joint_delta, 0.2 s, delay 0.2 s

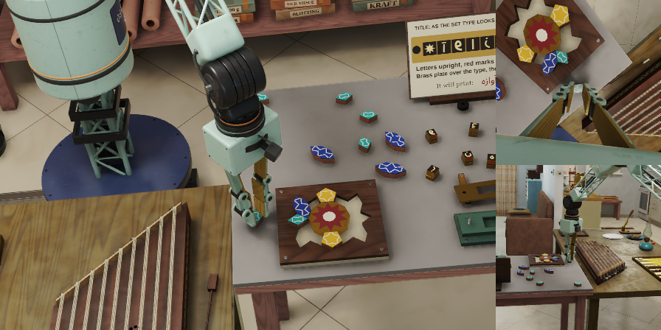R joints 60 56 76 0 48 -9, 500 -817 37, 0 0 -100, -77 -63 0, 22. Torso joints 149. Camera 600 -1916 1257, -6 71 -70, 99 -2 -11

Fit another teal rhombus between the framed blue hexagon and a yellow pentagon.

R495484490499527523494
